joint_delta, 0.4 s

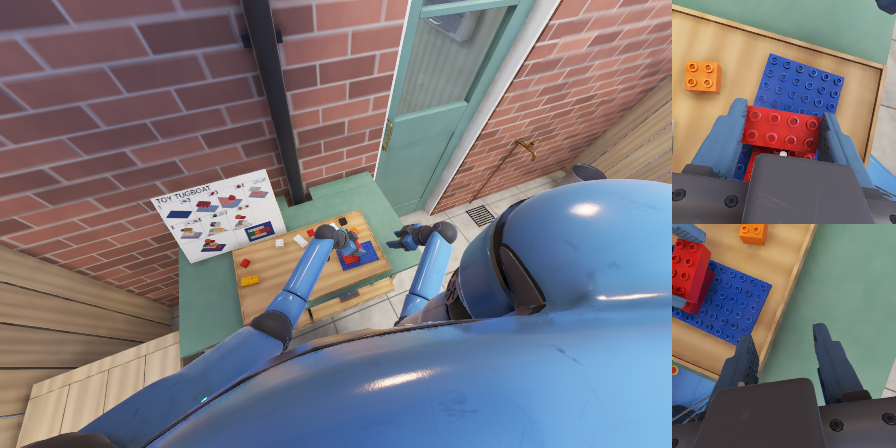R joints 48 -4 105 34 -92 -74, 409 -396 123, 50 29 -82, 50 -87 0, 50. L joints -44 24 62 26 -60 -50, 452 -257 93, 5 -58 -81, -100 -9 0, 62. Torso joints 845. Base. Camera 95 -26 898, 51 -20 -84, -37 -93 0

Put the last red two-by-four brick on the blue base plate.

R500499501500500500500 L487561353555541386490 B500500500
